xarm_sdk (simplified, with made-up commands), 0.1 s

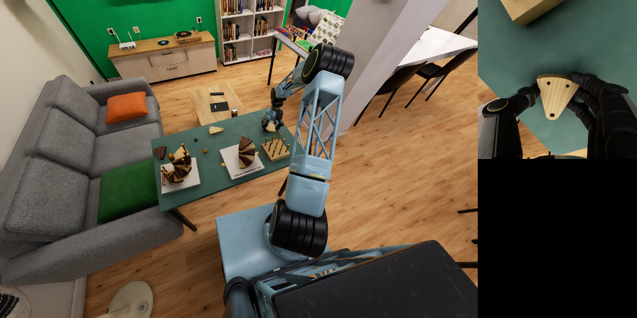R 777 -264 784, 0 0 -100, 38 93 0, 61, tips 0 -43 175, 30 29 177, 0 42 178, -30 29 177. Base. Camera 9 185 1638, 54 -14 -83, -25 -97 0
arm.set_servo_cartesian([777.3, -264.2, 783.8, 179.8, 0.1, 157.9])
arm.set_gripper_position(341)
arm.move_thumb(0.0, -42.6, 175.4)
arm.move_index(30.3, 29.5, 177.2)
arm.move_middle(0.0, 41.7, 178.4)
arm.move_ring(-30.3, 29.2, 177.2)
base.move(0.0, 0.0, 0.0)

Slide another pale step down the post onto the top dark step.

arm.set_servo_cartesian([776.9, -264.1, 789.5, 179.9, 0.1, 157.9])
arm.set_gripper_position(259)
arm.move_thumb(0.0, -16.0, 168.5)
arm.move_index(30.3, 18.7, 174.6)
arm.move_middle(0.0, 19.8, 174.4)
arm.move_ring(-30.3, 18.7, 174.3)
base.move(-0.1, 0.0, 0.0)
